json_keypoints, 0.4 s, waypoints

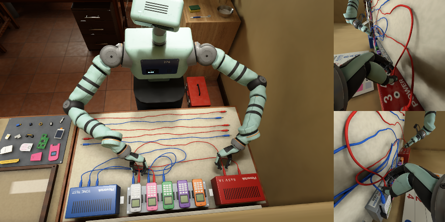R 598 -121 50, 68 0 -74, 0 100 0, 16, tips 13 25 104, 20 54 105, 6 54 105. L 598 271 50, 68 -1 -73, 1 100 0, 16, tips 13 -25 105, 20 -54 105, 5 -54 105. Base. Camera 777 -40 892, -51 7 -86, 8 100 4
{"right": {"points": [516.7, -121.4, 138.3, 598.0, -139.6, 50.0, 597.9, -103.1, 50.0], "thumb": [12.9, 24.9, 104.2], "index": [20.4, 54.1, 105.5], "middle": [5.6, 53.8, 105.4]}, "left": {"points": [515.8, 271.9, 137.4, 597.7, 289.5, 49.6, 597.4, 253.1, 49.6], "thumb": [12.6, -24.9, 104.7], "index": [19.7, -53.9, 105.2], "middle": [5.2, -54.1, 105.3]}, "base": [0.0, 0.0, 0.000]}

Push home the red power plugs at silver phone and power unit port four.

{"right": {"points": [517.8, -122.2, 133.8, 599.1, -133.2, 45.6, 599.1, -111.0, 45.6], "thumb": [13.0, 31.3, 105.2], "index": [19.5, 44.3, 105.7], "middle": [5.6, 44.5, 105.5]}, "left": {"points": [516.4, 271.6, 134.7, 598.2, 281.2, 46.9, 598.1, 260.8, 46.9], "thumb": [12.6, -34.6, 104.8], "index": [19.7, -45.6, 105.4], "middle": [5.2, -45.8, 105.4]}, "base": [0.4, 0.0, 0.000]}
